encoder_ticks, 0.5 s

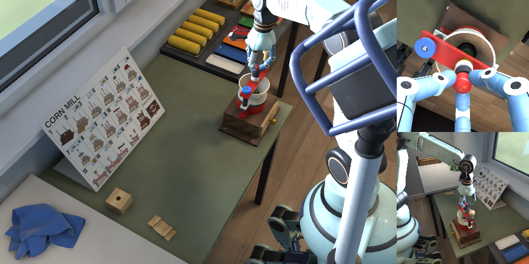R joints 34 6 99 10 69 53, 360 -215 269, -1 7 -100, -1 -100 -7, 17, tips 0 -17 146, 15 7 146, -14 8 145. Torso joints 188. Base. Camera 20 762 1190, 31 -54 -78, -86 -50 0
2432,2114,3176,2157,2836,2654,17,0,-17,146,15,7,146,-14,8,145,188,0,0,2048

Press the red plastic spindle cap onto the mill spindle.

2434,2111,3173,2156,2842,2653,2,0,-10,143,6,3,142,-6,2,141,188,0,0,2048
